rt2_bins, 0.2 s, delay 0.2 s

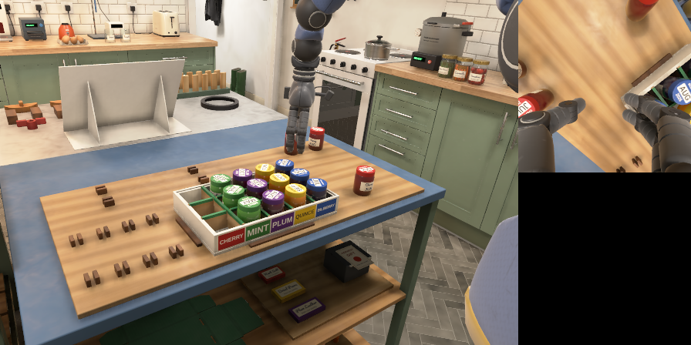R 261 -896 119, 1 1 -100, 23 97 1, 63, tips 0 -44 176, 15 42 178, -15 43 178. Base. Camera 424 172 525, -5 -90 -43, -100 3 5

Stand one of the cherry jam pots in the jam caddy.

0 111 92 128 128 128 128 148 128 128 128 128 128 128 128 128 128 128 128 128
